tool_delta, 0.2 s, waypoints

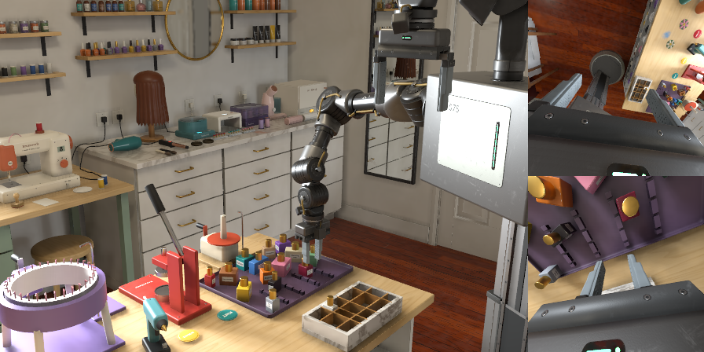R 149 769 1679, 0 100 0, 78 0 62, 40. L 253 157 989, 0 100 0, -74 0 68, 110. Base. Camera 881, 0 28 96, 100 1 0

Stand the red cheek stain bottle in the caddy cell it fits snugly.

R545526508500500500500 L500500500 B500500500
